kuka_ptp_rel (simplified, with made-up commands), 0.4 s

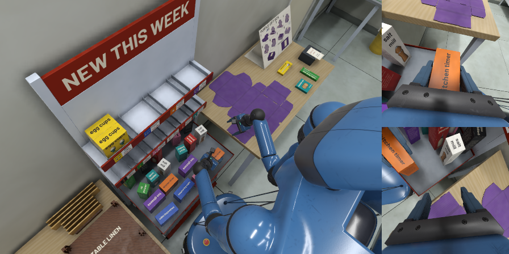R joints 35 -11 115 20 -89 80, 403 -351 915, 39 13 -91, 86 -41 31, 73. L joints -38 6 67 54 -50 100, 371 -185 817, 1 -79 -62, -100 -1 0, 60. Torso joints 777. Base. Camera 191 387 2160, 28 -40 -87, -74 -67 7

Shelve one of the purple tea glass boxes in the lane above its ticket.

L: PTP_REL {A1 3.80, A2 -1.24, A3 20.68, A4 -8.20, A5 -15.28, A6 14.24}
L: GRIP(57.0)
